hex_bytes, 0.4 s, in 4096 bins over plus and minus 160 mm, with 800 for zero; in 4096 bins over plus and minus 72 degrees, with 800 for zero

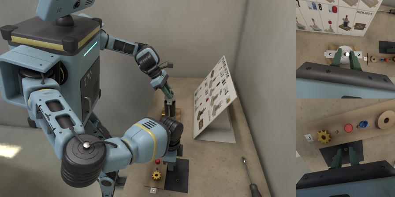R 35 662 463, 0 100 0, 20 0 98, 22. L 66 527 778, 50 84 -20, -35 -1 -94, 25. Base. Camera 695, -5 57 82, 100 9 0

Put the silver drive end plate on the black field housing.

800800800800800800CDB83380C7A98008007F7FFF800800800
